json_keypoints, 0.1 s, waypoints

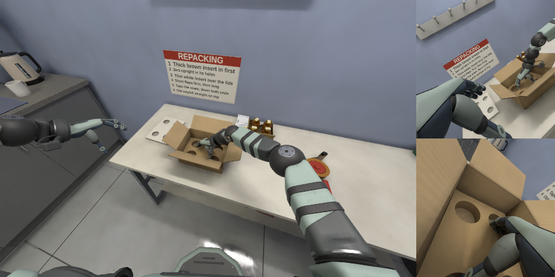R 614 47 30, -13 12 -98, 70 72 0, 81, tips 12 -13 102, 17 94 101, 3 89 106, -10 93 100. L 449 338 300, 10 -42 -90, -91 33 -25, 81, tips 13 10 103, 18 -89 104, 3 -89 105, -11 -90 102. Base. Head 2 46. Camera 135 6 645, 69 3 -72, 4 -100 0
{"right": {"points": [630.3, 32.3, 147.8, 579.1, 11.2, 30.1, 649.2, 83.3, 29.7], "thumb": [12.4, -12.5, 102.0], "index": [17.4, 94.2, 100.8], "middle": [2.9, 89.3, 105.8], "ring": [-10.4, 93.4, 99.9]}, "left": {"points": [436.8, 388.4, 408.3, 403.5, 354.8, 287.1, 495.1, 322.0, 312.7], "thumb": [12.6, 10.3, 103.3], "index": [17.8, -89.0, 104.3], "middle": [3.4, -89.5, 105.3], "ring": [-10.6, -90.1, 102.1]}, "base": [0.0, 0.0, 0.000], "head": [0.039, 0.802]}

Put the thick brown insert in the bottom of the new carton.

{"right": {"points": [629.8, 33.7, 147.7, 580.2, 12.1, 30.0, 648.3, 82.2, 29.0], "thumb": [12.6, -12.6, 101.1], "index": [17.4, 95.3, 100.8], "middle": [2.9, 90.3, 105.8], "ring": [-10.4, 94.3, 99.9]}, "left": {"points": [437.3, 387.8, 409.1, 403.9, 354.3, 287.8, 495.5, 321.5, 313.4]}, "base": [-0.7, 0.3, 0.000], "head": [0.052, 0.810]}
